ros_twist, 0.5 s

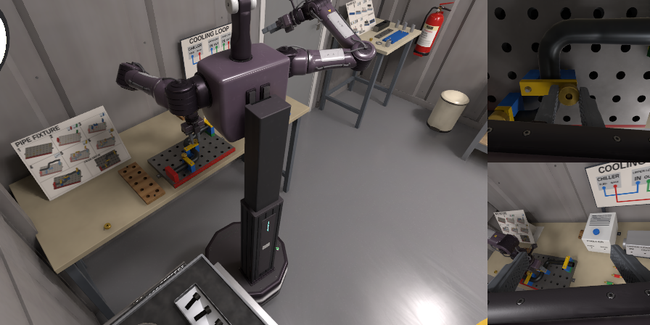R 374 -381 566, 62 61 -50, 51 -79 -33, 110. L 378 68 99, 0 0 -100, 7 -100 0, 27. Base. Camera -759 553 1126, 58 -41 -70, -57 -82 0

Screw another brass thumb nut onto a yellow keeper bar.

right_twist: {linear: {x: 0.000, y: 0.000, z: 0.000}, angular: {x: 0.00, y: 0.00, z: 0.00}}
right_gripper: {position: 0.110}
left_twist: {linear: {x: 0.000, y: 0.000, z: -0.001}, angular: {x: -0.02, y: -0.01, z: -2.09}}
left_gripper: {position: 0.019}
cmd_vel: {linear: {x: 0.000, y: 0.000}, angular: {z: 0.000}}
